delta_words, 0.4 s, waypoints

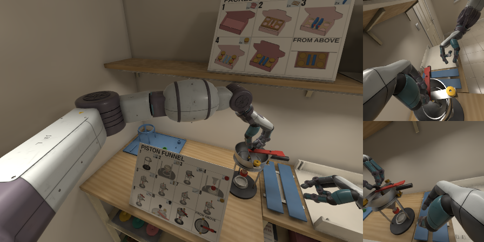R 492 520 330, -68 65 35, 46 0 89, 10, tips 21 37 153, 23 80 154, 8 54 93. L 318 411 477, 2 100 0, -99 2 -17, 16, tips 23 -39 153, 29 -76 155, 6 -75 154. Base. Camera 696, 0 52 85, 100 0 0

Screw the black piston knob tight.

R right 1 down 1 away 1 tipaway 0 open 1t500500500i500500500m500500500 L right 1 down 10 away 1 tipnear 1 cw 6 close 15t503468487i500524491m501509496 B500500500
